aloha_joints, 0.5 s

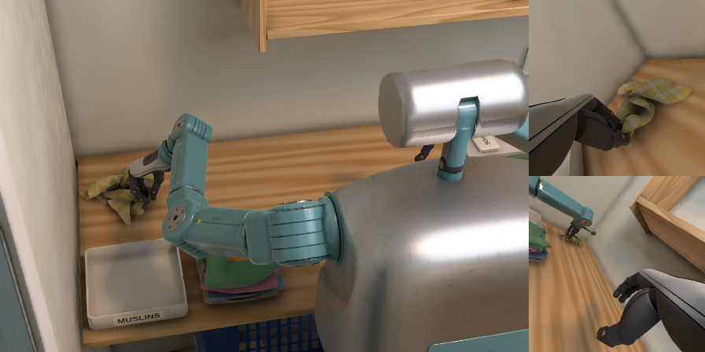R joints 56 43 -46 136 45 -79 38, 441 -97 212, 21 15 -97, 79 55 26, 58, tips 15 10 124, 21 83 125, 4 83 125. L joints 54 33 -34 65 7 -98 86, 579 463 48, 0 4 -100, -17 -99 -4, 0, tips 16 -37 126, 22 -52 126, 3 -50 127. Torso joints 329. Base. Camera -797 480 1234, 75 -16 -64, -20 -98 1
[0.942, 0.574, -0.587, 1.143, 0.116, -1.703, 1.505, 0.00, 0.016, -0.037, 0.126, 0.022, -0.052, 0.126, 0.003, -0.050, 0.127, 0.979, 0.752, -0.797, 2.374, 0.790, -1.376, 0.663, 0.60, 0.015, 0.010, 0.124, 0.021, 0.083, 0.125, 0.004, 0.083, 0.125, 0.329, 0.000, 0.000, 0.000]

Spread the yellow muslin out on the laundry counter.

[0.964, 0.652, -0.620, 1.379, 0.147, -1.835, 1.443, 0.01, 0.019, -0.076, 0.106, 0.018, -0.028, 0.114, 0.005, -0.035, 0.118, 0.980, 0.751, -0.797, 2.374, 0.791, -1.377, 0.663, 0.60, 0.015, 0.010, 0.124, 0.021, 0.083, 0.126, 0.004, 0.083, 0.125, 0.329, 0.000, 0.000, 0.000]
